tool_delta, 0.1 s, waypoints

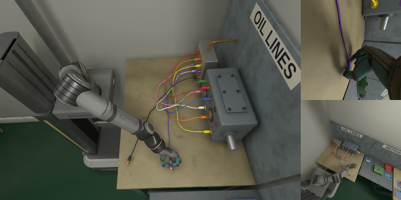R 38 807 157, 0 76 -64, 100 0 -1, 9, tips 15 24 91, 15 55 92, 5 37 63. Base. Camera 810, -6 84 54, 100 7 0

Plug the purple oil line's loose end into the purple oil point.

R504500503500500500501t500500499i500500500m500500499 B500500500
